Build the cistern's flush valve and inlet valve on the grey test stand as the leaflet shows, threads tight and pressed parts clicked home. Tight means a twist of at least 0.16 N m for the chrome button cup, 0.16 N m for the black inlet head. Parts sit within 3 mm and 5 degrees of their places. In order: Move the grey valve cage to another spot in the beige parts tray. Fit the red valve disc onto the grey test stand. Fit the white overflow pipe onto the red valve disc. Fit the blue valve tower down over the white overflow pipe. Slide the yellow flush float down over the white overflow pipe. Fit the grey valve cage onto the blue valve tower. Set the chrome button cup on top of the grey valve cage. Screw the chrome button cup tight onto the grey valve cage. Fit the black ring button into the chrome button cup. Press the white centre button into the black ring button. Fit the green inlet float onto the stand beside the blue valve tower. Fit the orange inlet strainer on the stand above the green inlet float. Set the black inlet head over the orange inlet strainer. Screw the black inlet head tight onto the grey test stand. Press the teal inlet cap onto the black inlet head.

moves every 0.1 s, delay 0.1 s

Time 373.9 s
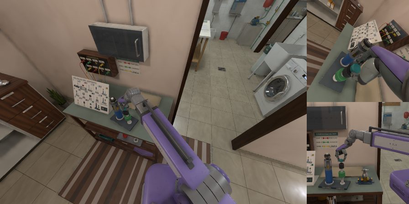C549 R446657370500600500416500554025t516525622i525564623m507566622r492529564l483531557e486611338 E504549

hold
hold
Rt501512497m499496499
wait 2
R501502499
R501503499500499499500
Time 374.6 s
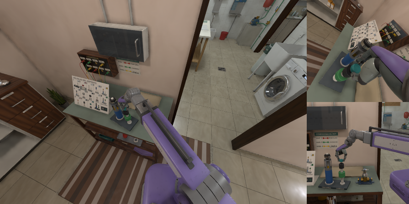C549 R446657370500600500416500554025t515525622i524564623m506566623r492529564l483531557e486611338 E504549

R500505498
R500506499
R501506499
R501506500
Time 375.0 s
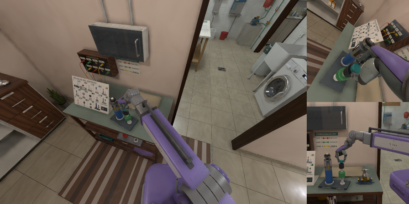C549 R446659370501600500415501553025t515525622i524564623m506566623r492529564l483531557e486612338 E504549

R501506500
R501507500
R501507500t501510498i498494499m501498500
Rt501509498i498495499r500500499
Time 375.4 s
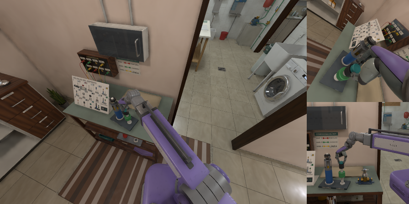C549 R446662370501600500415500553025t515525622i524564623m506565623r492529564l483531557e486614338 E504549

R501500500t501510498i499494499m500498499l501500502
Rt501511497i499494499m500497499l501500501
hold
hold
hold
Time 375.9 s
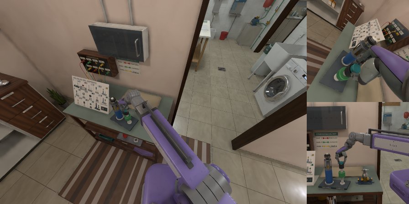C549 R446661370501600500415501553025t515525622i524564623m506566623r492529565l483531557e486614338 E504549

hold
Rt501509498i499495499m500498499
Rt501514496i499492498m500496498l500500502
Rt502519495i498490498m500493498
Rl501500501
Ri498489498l501500500
Rt502519494
hold
R501501499
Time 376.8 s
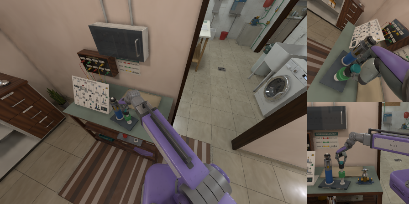C549 R446662370501600500415500553024t515525622i524563623m507565623r492529564l483531557e486614338 E504549

R501503499
R501504500
R501505500t502520493m499493497
R501505500t503523492i498488497m499492496
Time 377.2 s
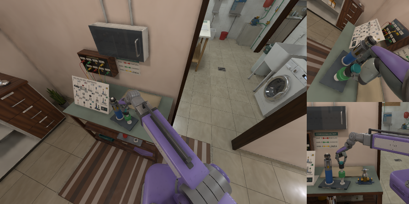C549 R445662370501600500415500553024t515525622i524563623m507565623r492529564l483531557e486614338 E504549

R501506500t503525491i498487496m499491496
Rt503526491i498486496
Rt503525491
Rm500491497
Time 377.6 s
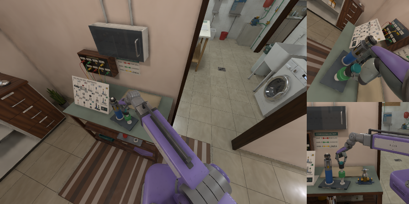C549 R445662370500600500415500553023t514526622i525563623m506565622r492529564l483531557e485615338 E504549

hold
hold
R501501500
hold
hold
hold
R501501500
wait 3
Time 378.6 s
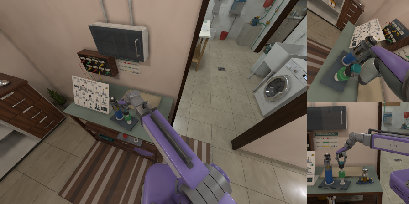C549 R445662370501600500415500553025t515525622i524564623m506565623r492529564l483531557e486615338 E504549

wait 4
Rt503521493i497489497m500492497
Rt501508498i499496499m500497499r500500499
Rt500499500i501500500m500501500r500500499
R501501500i501500500r499500500
Ri500501500m500501500r499500500
Rt500500499m500501500r499500500
Rt500498500i500503500m500503500r500500499
Rt500494500i500509500m500506500r500500503l500500502
Rt500493500i499511500m500508500l500499505
Rt500496500i499508500r500502509l500501507
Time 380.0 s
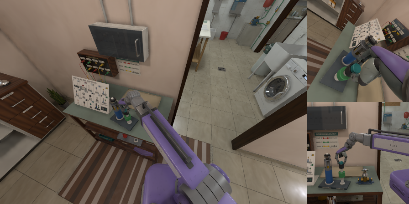C549 R445662370501600500415500553036t514520622i525571623m506571623r492529566l483531558e486615338 E504549

Rt501500500i499503500m500504500l500500507
Rr500501505l500502508
Rr499501505l500501506
Rt500501500r499501503l500501505
